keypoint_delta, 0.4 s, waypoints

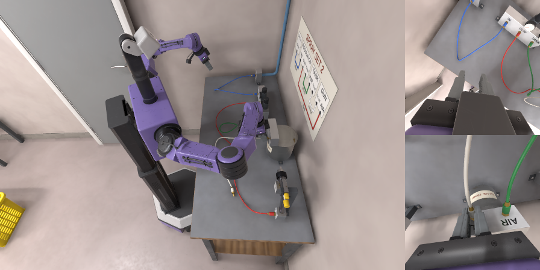R 206 898 678, 32 95 -2, 7 -1 100, 15. L -57 796 1201, 35 93 13, 35 0 -94, 34. Base. Camera 1080, -10 77 63, 99 12 0

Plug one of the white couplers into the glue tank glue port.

R512500499504500514501500485 L502501500499500500499500500 B500500500
